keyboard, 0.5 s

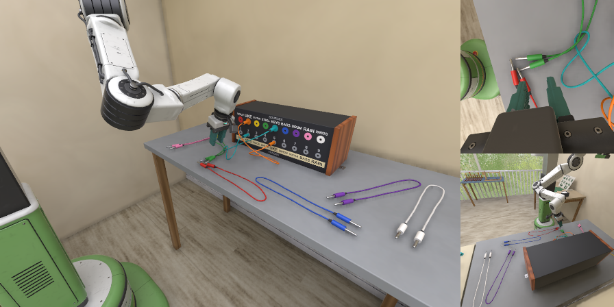R -69 338 803, -26 92 30, 76 0 65, 30. Base. Camera 1289, -2 45 90, 100 3 0

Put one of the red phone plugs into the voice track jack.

> a19 f30 s24 i1 q13 j1
